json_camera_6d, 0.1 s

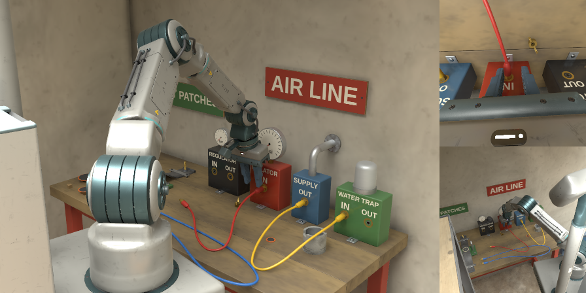R 96 98 1529, 17 85 50, -77 -20 60, 30. Camera 660, 0 -95 -31
{"arm": {"position": [0.096, 0.098, 1.529], "rotation": [-0.611, 0.490, -0.622, -0.773, -0.198, 0.603], "gripper": 0.030}}

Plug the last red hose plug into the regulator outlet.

{"arm": {"position": [0.055, 0.083, 1.527], "rotation": [-0.439, 0.531, -0.725, -0.890, -0.143, 0.434], "gripper": 0.030}}
